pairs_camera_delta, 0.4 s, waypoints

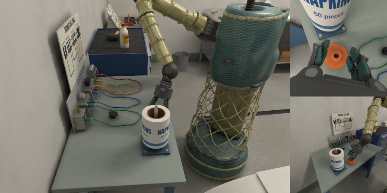R 62 87 1110, -29 95 10, -84 -31 45, 62. Base. Camera 1577, 0 -83 -56

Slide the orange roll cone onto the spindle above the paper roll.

position x=-1 y=+20 z=+12 rotation rx=-0.1 ry=-0.1 rz=+0.0 grip=-1 | base forward=+1 left=+0 turn_left=+0.0
